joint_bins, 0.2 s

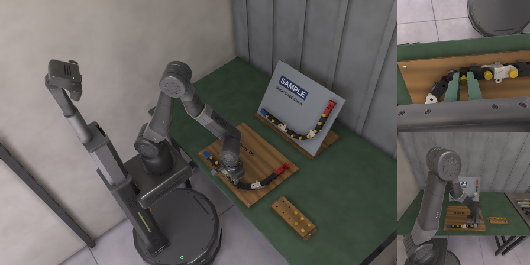R joints 50 35 106 1 39 130, 264 -341 45, 0 0 -100, 1 100 0, 12. Torso joints 481. Base. Camera -203 -1047 1393, 29 59 -76, 80 -59 -15

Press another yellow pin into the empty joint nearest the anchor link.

128 127 128 128 129 128 61 128 128 128 128
